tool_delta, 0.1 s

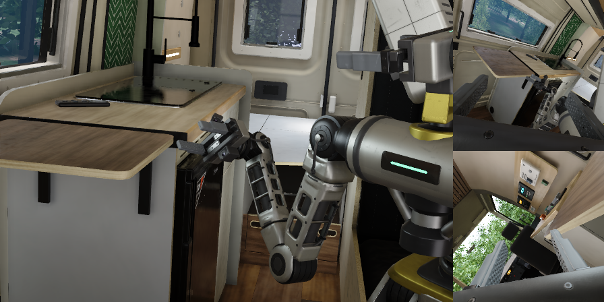R -53 257 1292, -68 -23 -69, -61 70 38, 62. L 195 33 789, -59 7 81, 78 -19 59, 110. Camera 1212, 1 22 98, 100 -7 0

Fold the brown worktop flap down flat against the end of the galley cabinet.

R500530496492508515500 L500500500
